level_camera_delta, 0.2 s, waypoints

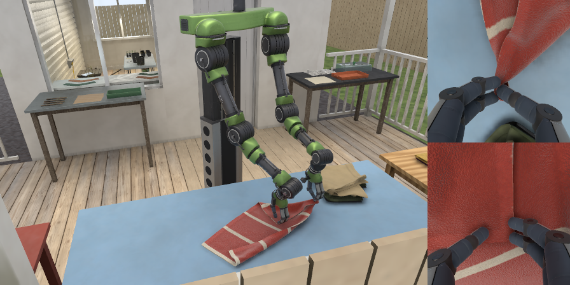R 281 1033 1185, 0 100 0, 46 0 -89, 26, tips 0 -22 145, 12 21 146, -12 21 146. L 480 975 1260, 10 95 -29, -42 31 85, 0, tips 0 6 142, 12 -6 144, -12 -6 144. Base. Camera 1857, -2 45 89, 100 4 0

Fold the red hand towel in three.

R500502501500500499490t500506498i500494499m500495498 L499499500500500500501t500482490i500513493m500514493 B500500500
